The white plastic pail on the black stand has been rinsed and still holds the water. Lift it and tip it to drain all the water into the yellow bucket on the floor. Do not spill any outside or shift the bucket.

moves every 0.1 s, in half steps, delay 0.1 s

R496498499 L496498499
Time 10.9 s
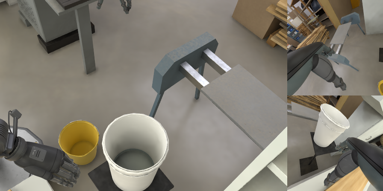C555 R440725333500600500599500488114t518487647i525624648m505625649r485625645l467623622e367736311 L474726532500600500401500512114t518513647i525376648m505376649r485375645l467377622e381716564

R498492493499500497500 L500494485498502499500t500497501i500504501m500504500r500504500l500503501
R500484485498500495500 L506490464499506497500t500493501i500507501m500507500r500507500l500505503
R504472474495502491500 L515482429495512496500t500490501i500509500m500510500r500510500l500507504
R505460461494504489500 L524476395494516493500t500489500i500509500m500510500r500510500
R508450454491504486500 L529468372494520493500t500490500i500510500m500511500r500511500l501506503
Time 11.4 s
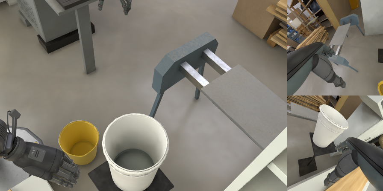C555 R441723332502600499599498488114t518487647i525624648m505625649r485625645l467623622e367735309 L475725528501600499401501515104t518505648i525384650m505383649r485382645l466382625e383717561

R507444449490504483500 L530464359492522493500t500490500i500510500m500511500r500511500l500506502
R505442448490504481500 L529460355492522493500t500490500i500511500m500511500r500511500l500507503
R503440449490504481500 L527458354492522493500t500489500i500510500m500511500r500510500l500509502
R501438453490502481500 L525458355492522493500t500490500i500510500m500511500r500510500l500509501
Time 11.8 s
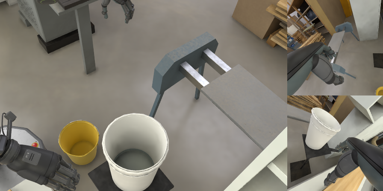C555 R443716325510599493598490486114t518487647i525624648m505625649r485625645l467623622e366730303 L480720507504600495403505525078t518493648i525397649m505397649r485396645l467391629e393720547

R500436455488502482500 L523456354492520493500t500492500i500504500m500505500r500505500
R500434455488502482500 L522456356492520493500t500498500i500504500m500504500r500504500l500504500
R500434457488502482500 L520456355492520493500t500498500l500505500
R497434458488502482500 L518456355494520493500t500496499i500505499m500503499
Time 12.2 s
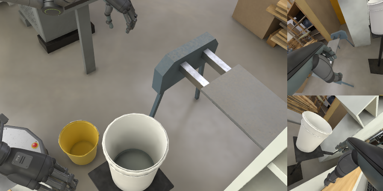C555 R444706317519597487597479485114t518487647i525624648m505625649r485625645l467623622e364724295 L484714485506599490407509535059t518482648i525405649m505406649r485405645l467400630e403721530

R496432462490502483500 L517456354494520493500t500500499i500501500m499500500l500501500
R494438465489502485500 L514456355494520493500t499500500m500499500l501500500
R494446472492502488500 L512458354495520491500t500501500
R495464481493502491500 L508460353495518491500l500501500
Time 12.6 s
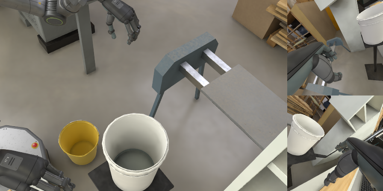C555 R444696310527594481594470486114t518487647i525624648m505625649r485625645l467623622e362717288 L487708462508599486412514545056t518481648i525408649m504408649r485406645l467404630e410719511

L508464355495518491500
R496488499 L504466353495518491500
R497494501 L504470353495518491500
L500472352495518491500
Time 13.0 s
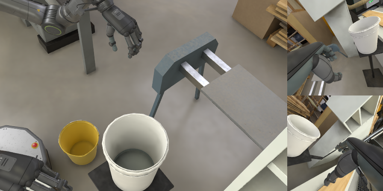C555 R444692307531593478593466486114t518487647i525624648m505625649r485625645l467623622e361714286 L489702439510598483417518553056t518481648i525408649m505407649r485406645l467405630e414715493

L498474351497518490500
L494478351497518490500
L492482351497516490500
L488488351497516490500
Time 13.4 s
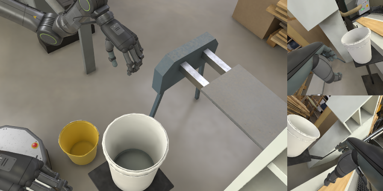C555 R444692307531593478593466486114t518487647i525624648m505625649r485625645l467623622e361714286 L490698415513597480424522561056t518481648i525408649m505407649r485406645l467405630e414711475

L488492351498516488500
L483496352498516488500
L481498351499516487500
L480500365499514487500
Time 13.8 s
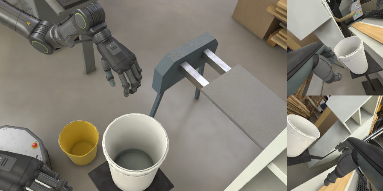C555 R444692307531593478593466486114t518487647i525624648m505625649r485625645l467623622e361714286 L488697391515596479431526567056t518481648i525408649m505407649r485406645l467405630e412707459

L482500388498510488500
L487500424499506491500
L492500460498504495500
hold
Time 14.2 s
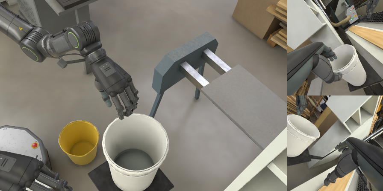C555 R444692307531593478593466486114t518487647i525624648m505625649r485625645l467623622e362714286 L486697372519596478437530571056t518481648i525408649m505407649r485406645l467405630e408704446

hold
hold
hold
hold
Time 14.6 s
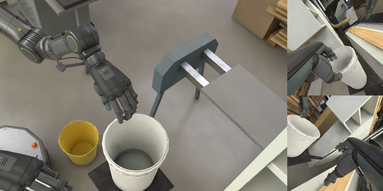C555 R444692308531593478593466486114t518487647i525624648m505625649r485625645l467623622e362715286 L486697370520595477438531572056t518481648i525408649m505407649r485406645l467405630e407704445

hold
hold
R496494505 L493496506
R495494507
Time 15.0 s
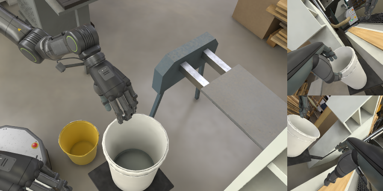C555 R444692307531593478593466486114t518487647i525624648m505625649r485625645l467623622e362714286 L486697369520595477438531572056t518481648i525408649m505407649r485406645l467405630e407704445

L493494506
hold
L497496503
hold
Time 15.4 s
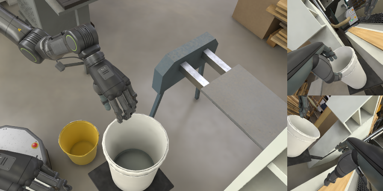C555 R444691308531593478593466486114t518487647i525624648m505625649r485625645l467623622e362714286 L486697370520595476438531572056t518481648i525408649m505407649r485406645l467405630e407704445

hold
L499514502t500497500i500504500m500503500r500503500l500503500
L502534501t500495500i500506500m500505500r500505500l500505500
L502560501r500505500l500505500
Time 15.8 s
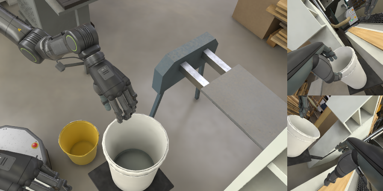C555 R444691308531593478593466486114t518487647i525624648m505625649r485625645l467623622e362714286 L486698370520595476438531572053t518480648i525410649m505408649r485408645l467406630e407704445

L502578501t500496500i500506500m500505500r500505500l500505500
L499588502t500497500i500506500m500505500r500505500l500505500
L499588502t500497500i500506500m500505500r500505500l500505500
L497578503t500497500i500506500m500505500r500505500l500505500
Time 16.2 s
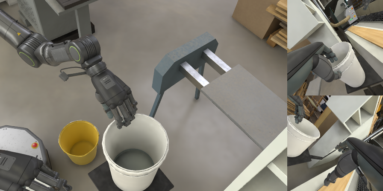C555 R444691308531593478593466486114t518487647i525624648m505625649r485625645l467623622e362714286 L487710369520595477438531572041t518475648i525418649m505415649r485415645l467413630e404710445

L497566503t500497500i500506500m500505500r500505500l500505500
L497552503t500497500i500506500m500505500r500505500l500505500
L496540505t500496500i500506500m500505500r500505500l501500500
L498526506500498500500t500496500i500506500m500505500r500505500l500499500
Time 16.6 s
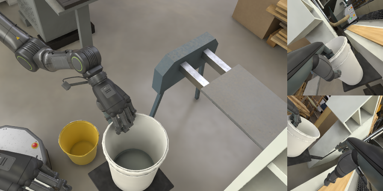C555 R444691308531593478593466486114t518487647i525624648m505625649r485625645l467623622e362714286 L486720369520595477438531572030t518471648i525425650m505421649r485421645l467417630e401717445

Lt499496500i500506499m500505500r500505500
L498506506t499496500i500506499m500505500r500505500
Lt500496500i500505500m500505500r500505500l499500500
R497498503 Lt500496500i500504500m500505500r500505500
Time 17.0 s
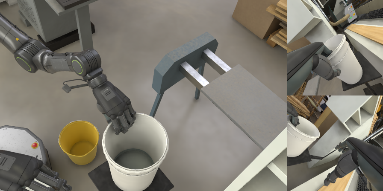C555 R444691308531593478593466486114t518487647i525624648m505625649r485625645l467623622e362714286 L487722369521595477438531572019t518467648i525433649m505428649r485427645l468415630e399718445

Lt500496500i500504500m500505500r500505500
Lt500496500i500505500m500505500r500505500
Lt500496500m500505500r500502500
Lt500496500i500501500m500505500r500500499
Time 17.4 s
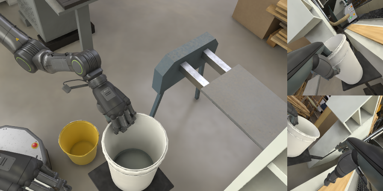C555 R444692308531593478593466486114t518487647i525624648m505625649r485625645l467623622e362714286 L487723369521595477438531572008t518462648i525437650m505434649r485432645l468414630e399718445

Lt500496500m500504500
Lt500496501i500499500m500501500r500499500
Lt500496500m500500499
Lt500499499i500502499m500502499
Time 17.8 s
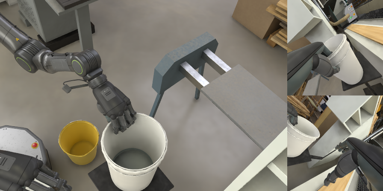C555 R444691308531593478593466486114t518487647i525624648m505625649r485625645l467623622e362714286 L487723369520595477438531572003t518457649i525437650m505436650r485432645l468414630e399718445

Lt501488495i499508497m500506497r500502499
Lt503475490i499515494m500510496r500504499l500502500
L496496505t504467485i499518492m501511495r500504498l500503500
L496488505
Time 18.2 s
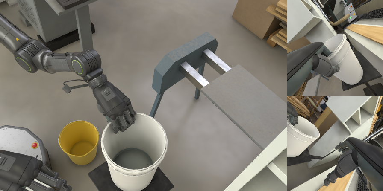C555 R444692308531593478593466486114t518487647i525624648m505625649r485625645l467623622e362714286 L487723369520595477438531572000t518455647i525440649m504438649r485433644l468414630e399718445

L497476503i496517492m501511495r501503499
R497496503 L495460502t500470487i492515493m500508496r500501500l500502500
L496444500t500468485i493516492m500509495
L495434502t502468485i496518491m501510494r500503499l500502500
